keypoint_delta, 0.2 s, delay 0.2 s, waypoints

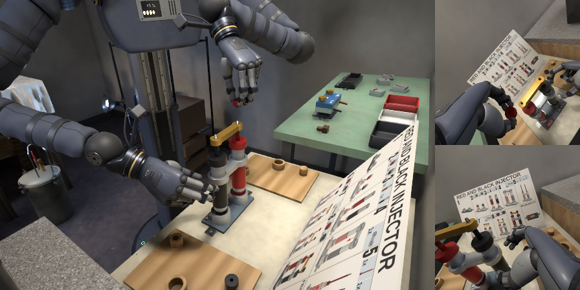R -50 340 455, 70 57 43, 53 0 -85, 51, tips 15 14 124, 24 80 125, 6 80 125, -10 40 66, -21 39 59. L 38 189 578, 0 100 -1, -56 0 83, 19, tips 15 -29 124, 23 -63 125, 6 -63 125, -10 -42 56, -22 -42 51. Base. Camera 475, -3 47 88, 100 6 0

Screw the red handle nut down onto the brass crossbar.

R519523512503500495498500503t500500500i500500500m500500500r500500500l500500500 L501501501508499489492499511t501487497i499507498m500506497r500500500l500500500 B500500500
